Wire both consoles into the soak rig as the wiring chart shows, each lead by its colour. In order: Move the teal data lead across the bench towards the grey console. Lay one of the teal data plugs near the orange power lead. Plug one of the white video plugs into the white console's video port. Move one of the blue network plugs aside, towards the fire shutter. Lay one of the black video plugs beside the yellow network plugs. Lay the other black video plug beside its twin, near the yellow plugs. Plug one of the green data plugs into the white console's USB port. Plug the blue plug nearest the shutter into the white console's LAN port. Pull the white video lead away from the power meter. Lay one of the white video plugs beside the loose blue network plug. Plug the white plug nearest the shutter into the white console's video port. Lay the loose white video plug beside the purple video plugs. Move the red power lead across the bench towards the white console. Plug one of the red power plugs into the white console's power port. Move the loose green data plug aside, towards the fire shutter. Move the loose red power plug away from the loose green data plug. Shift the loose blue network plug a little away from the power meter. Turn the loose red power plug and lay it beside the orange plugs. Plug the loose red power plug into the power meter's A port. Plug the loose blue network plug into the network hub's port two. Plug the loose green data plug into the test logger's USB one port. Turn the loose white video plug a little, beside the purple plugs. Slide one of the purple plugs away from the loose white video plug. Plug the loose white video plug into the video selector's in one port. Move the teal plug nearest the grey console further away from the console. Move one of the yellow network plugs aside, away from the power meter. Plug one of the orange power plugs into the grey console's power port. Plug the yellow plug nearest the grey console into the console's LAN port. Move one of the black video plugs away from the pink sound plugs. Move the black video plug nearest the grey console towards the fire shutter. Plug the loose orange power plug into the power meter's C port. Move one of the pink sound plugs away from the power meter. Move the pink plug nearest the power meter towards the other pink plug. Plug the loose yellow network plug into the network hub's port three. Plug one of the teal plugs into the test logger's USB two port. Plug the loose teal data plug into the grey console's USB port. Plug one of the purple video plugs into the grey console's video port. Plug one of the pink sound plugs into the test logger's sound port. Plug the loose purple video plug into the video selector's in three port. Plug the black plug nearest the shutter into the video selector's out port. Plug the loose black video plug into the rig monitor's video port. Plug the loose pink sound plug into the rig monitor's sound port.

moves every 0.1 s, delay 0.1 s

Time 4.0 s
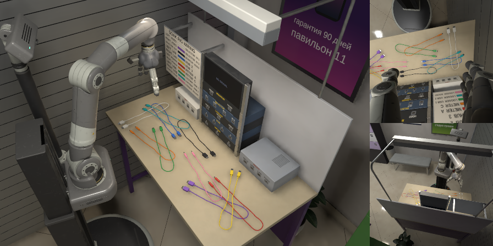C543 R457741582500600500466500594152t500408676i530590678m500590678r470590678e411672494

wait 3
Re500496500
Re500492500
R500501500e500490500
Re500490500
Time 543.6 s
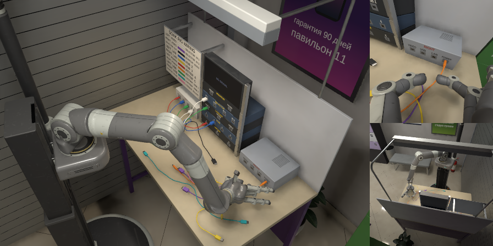C543 R566813479554548569581490443020t500477658i530625657m500521660r470625657e482693445

R474500498496481502500
R477500500496481502500
R479500501495481502500
R481500502495480501500
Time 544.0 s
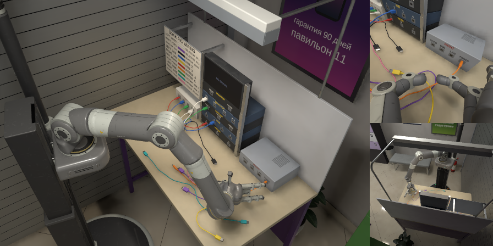C543 R554813478532554578594490468020t500477658i530625657m500521660r470625657e483693446

R484500502496480500500
R486501503496481500500
R488501505495481500500
R490499506495481500500
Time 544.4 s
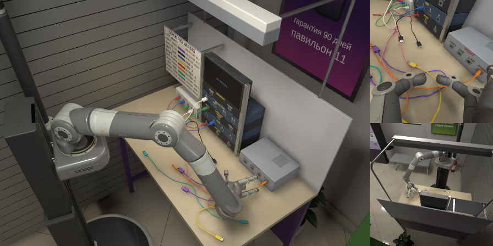C543 R547813479509560580599488498020t500477658i530625657m500521660r470625657e484695450

R492499508496482500500
R492500508496482499500
R493500510496482499500
R494499512496482498500
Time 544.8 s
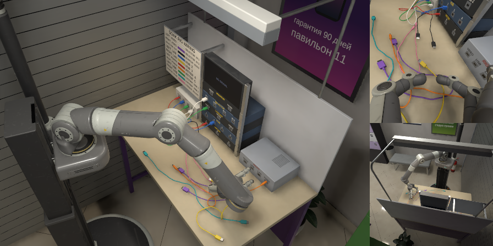C543 R542813482488565575596488526020t500477658i530625657m500521660r470625657e486697456

R495500514496481498500
R495500514496481498500
R496500515496482498500
R497500516497482497500
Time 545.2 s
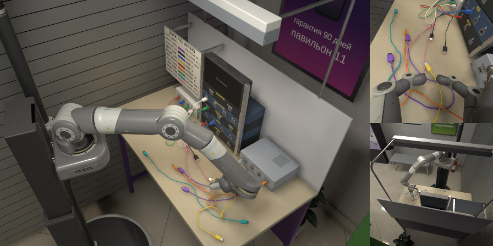C543 R539813488470570565584488553020t500477658i530625657m500521660r470625657e488701464

R498503516497482497500
R498506514497482497500
R498513513497484497500
R498520513498487497500
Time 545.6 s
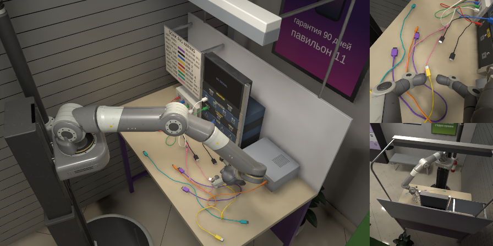C543 R538814494457574551565487575020t500477658i530625657m500521660r470625657e489705473

R498524509499492498500
R499524504
R499515501
hold
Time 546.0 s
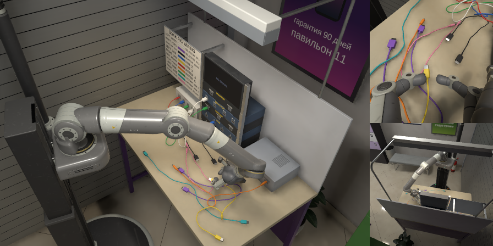C543 R537824498452577543555487583020t500477658i530625657m500521660r470625657e489715477

hold
hold
R496503500500499500500
R492507500
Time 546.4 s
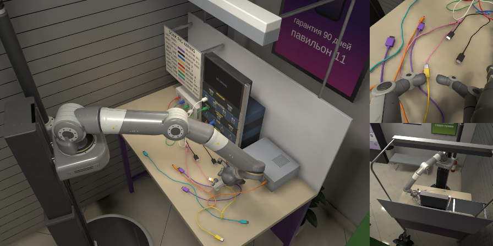C543 R537825498453577543555487582020t500477658i530625657m500521660r470625657e489716477

R493508500500499500500
R498507501
R501505503
R503502506
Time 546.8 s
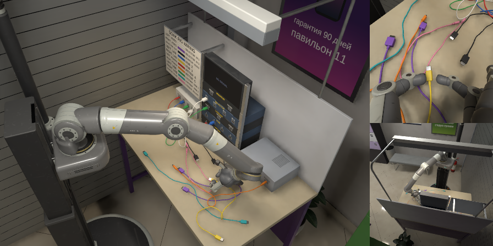C543 R535829498452577543554487583020t500477658i530625657m500521660r470625657e489716478

R506500512
R509500518
R511500521
R510500520
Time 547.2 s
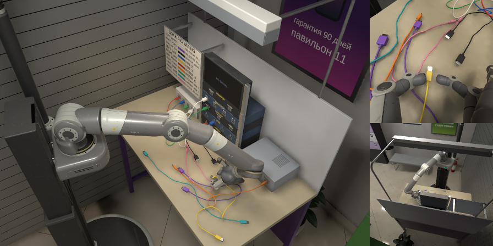C543 R537829503452577543554487583020t500477658i530625657m500521660r470625657e489721480

R507500514
R503500507
R500495501
R499491497
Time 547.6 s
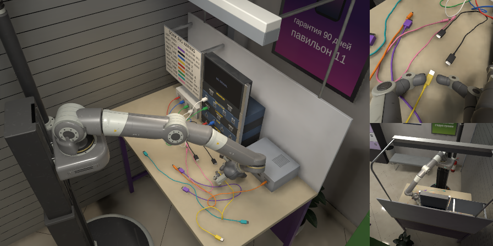C543 R540829509452577542554487583020t500477658i530625657m500521660r470625657e488726481

R500493496
R502497497
R504498497
R504497496
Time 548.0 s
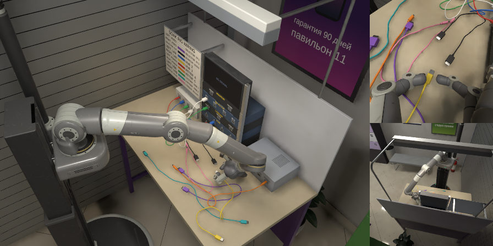C543 R541826508452577543554487583020t500477658i530625657m500521660r470625657e489723481

hold
R501499499
hold
hold
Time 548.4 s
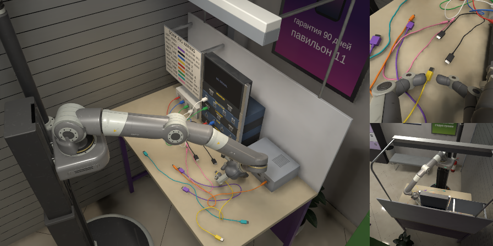C543 R542826507452577543554487583020t500477658i530625657m500521660r470625657e488725480

hold
hold
hold
hold
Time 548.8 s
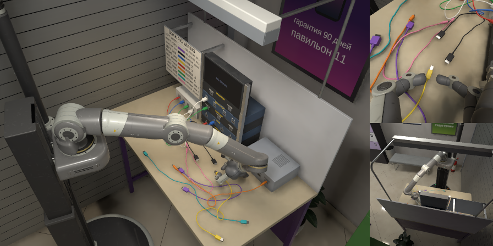C543 R542826507452577543554487583020t500477658i530625657m500521660r470625657e488725480

hold
hold
hold
hold
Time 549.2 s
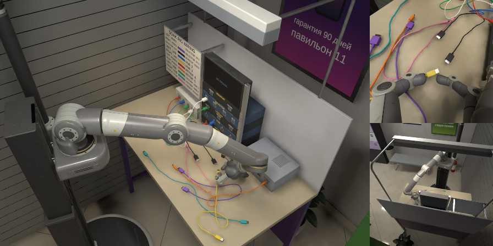C543 R542826507452577543554487583020t500477658i530625657m500521660r470625657e488725480

R498493499500503500500
R496487497501507501500
R494485496501511501500e502460494
R491489494501515501500
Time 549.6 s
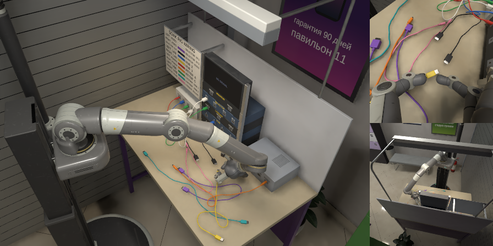C543 R541823507454576546558487580020t500477658i530625657m500521660r470625657e489718480

R490490493501516501500
R489491492501516501500
R490491493501517501500
R491493493501517501500
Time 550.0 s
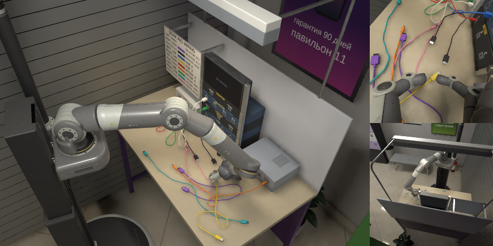C543 R537818504465575557576487564020t500477658i530625657m500521660r470625657e489700477

R493495495501517501500
R494497497501517501500
R496498498501517501500
R498499499502517500500
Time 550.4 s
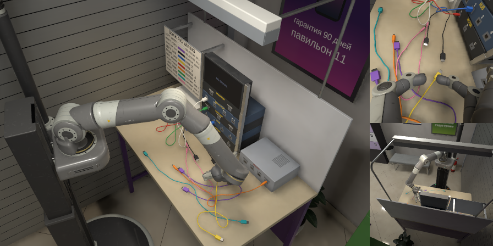C543 R534816502481573565590487541020t500477658i530625657m500521660r470625657e487689474

R499501500502517500500
R500503501501516501500
R503504503501516500500
R504506504502517500500
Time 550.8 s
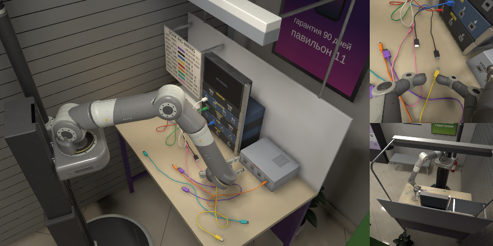C543 R534816502498572569598487516020t500477658i530625657m500521660r470625657e485683471

R506508505502517500500
R507509505501517500500
R506509505501516499500
R504509505501514499500
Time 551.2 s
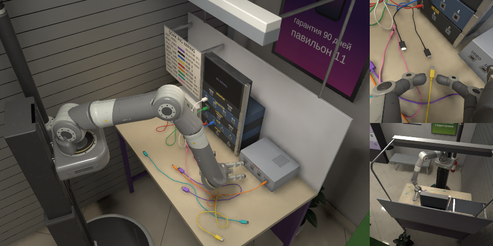C543 R537820504516570569599488490020t500477658i530625657m500521660r470625657e484682469

R504512503500510500500
R504514502500506500500
R503509502500503499500
R500503501
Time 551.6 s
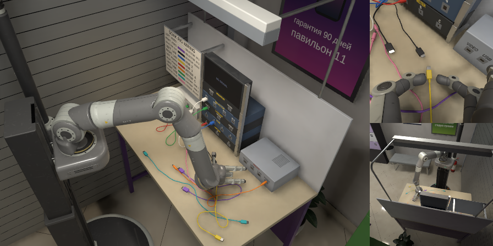C543 R539825506527570566596487474020t500477658i530625657m500521660r470625657e485685468

hold
hold
R501505502
R501511503501500500500
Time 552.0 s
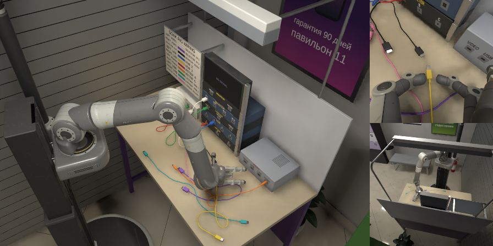C543 R539826506528570566595487473020t500477658i530625657m500521660r470625657e485685468

R500513502
R499512499
R500508499
R500505499
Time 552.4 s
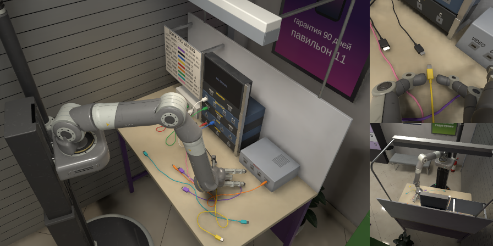C543 R540831507528569567595487473020t500477658i530625657m500521660r470625657e486690467

R500503500
hold
Rt500500501
hold
Rt500504501m500496500
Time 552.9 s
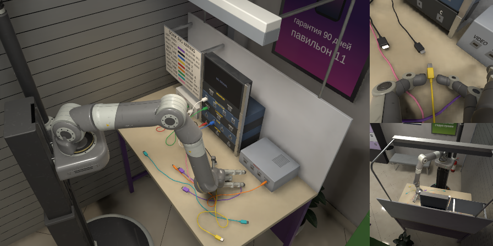C543 R539832507528569567595487473019t500478657i530625657m500521660r470625657e487691467

R500501499
Rt500504501m500496500
Rt500503501m500495501
Rt500503501
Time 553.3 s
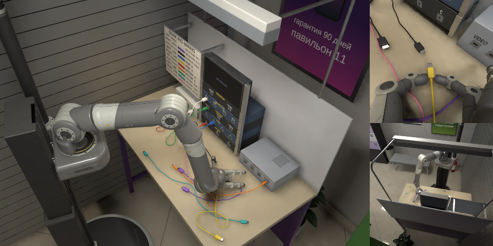C543 R539832507528569567595487473012t500482657i530625657m500517660r470625657e487691467

Rt500499500m500499499
R501501500t500500499i500498502m500497497r500498502
Rt500502498i500495505m500495496r500494505
R500499500t500504497i500493506m500492495r500491508
R499498500t500506497i500492506m500491496r500492507
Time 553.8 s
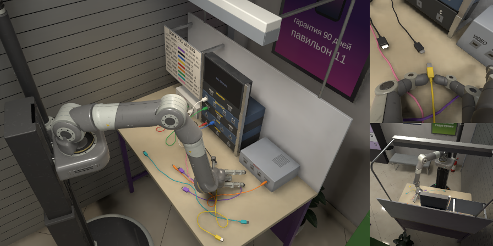C543 R540832506528569567595487473010t500482657i530623658m500515659r470623659e487691467

R499496500t500506497i500492506m500491496r500492506
R500493500i500492506m500490496r500491507
R501484500502500500500t500507497i500492505r500493505
R503475500504501499500t500506497i500492505m500491496r500497502
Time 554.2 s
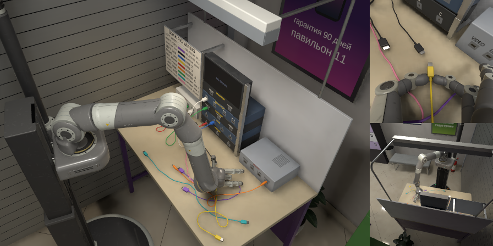C543 R540830506529569567595486473008t500482657i530613666m500513659r470612668e486689467

R510467498507505498500t500504499i500492505m500495498r500498501
R516464497509509498500t500503499i500492505m500496498r500498501
R524465496507513499500i500492504m500495498r500498501
R532468495504515500500i500494503m500496498r500496502
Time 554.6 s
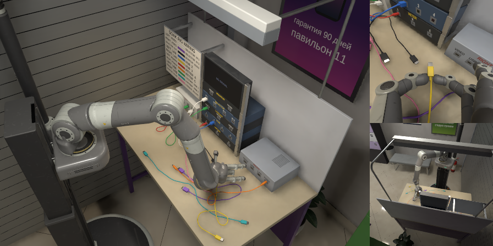C543 R544816506535562570593487465008t500482658i530603672m500513660r470607670e483682462

R532475495501516501500i500496502m500495497
R529482493499517501500t500504498i500497501m500494497r500496502
R524491492498517502500t500505497m500493496r500496502
R520499490498517502500t500506497i500498501m500492496r500495502
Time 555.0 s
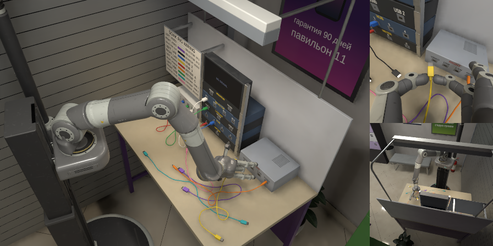C543 R558805503551561561581489443008t500482658i530597675m500513660r470603673e480673462

R515509487498517502500m500491495r500496502
R513516483498517503500t500507496m500490494r500496502
R511524481498517503500r500496502
R512530481497517504500t500508496m500489494e509518518
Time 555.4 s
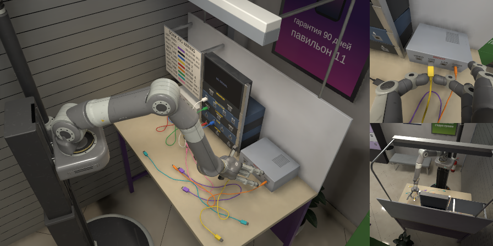C543 R566808497562565545565491424008t500482658i530595676m500513660r470598675e481674465

R517530489497514504500e510522521
R522526499498510502500e510526519
R522520505499506501500
R519512508
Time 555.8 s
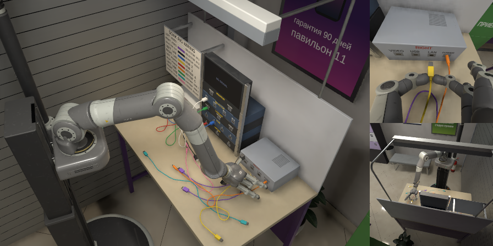C543 R573820492566569530548492413007t500483658i530595676m500513660r470595676e485683472

R511505506499501500500
hold
Rt500507496m500490495r500499500
Rt500504497i500499500m500494497
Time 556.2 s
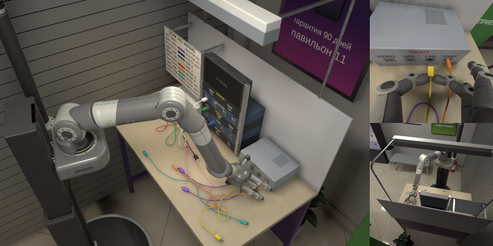C543 R578823494566569528546492412007t500483658i530595676m500514660r470595676e486688474

Rt500504498i500500499m500495498
R500501500503497499500r500501499
R501500500505495499500m500494497
R502500498504496499500i500501500m500493497
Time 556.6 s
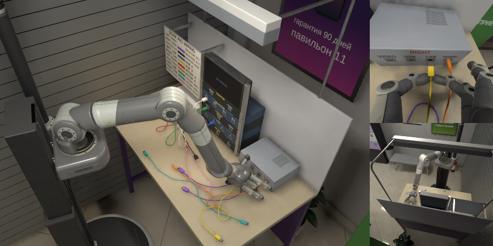C543 R578823494566569530548493412007t500483658i530594676m500514660r470594676e486689472

R502500501m500494497
R502501504
R504500503
R503500501
